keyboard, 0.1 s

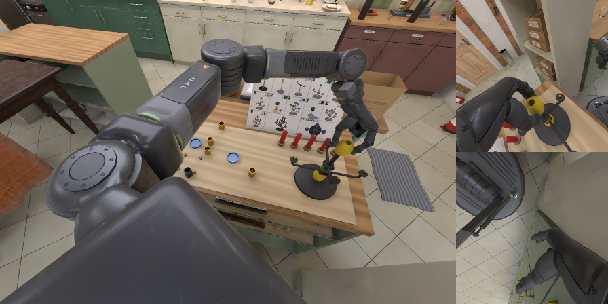R 246 725 -245, -47 48 -74, 42 86 30, 96, tips 15 -12 123, 24 105 124, 6 106 125, -10 40 66, -21 39 60. L 351 394 317, -11 97 -21, -87 0 49, 34, tips 15 -22 124, 23 -71 126, 6 -71 125, -10 -43 56, -22 -42 51. Base. Head 44 53. Camera 1460, 0 80 60, 100 0 0

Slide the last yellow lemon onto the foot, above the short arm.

L> f6 x15
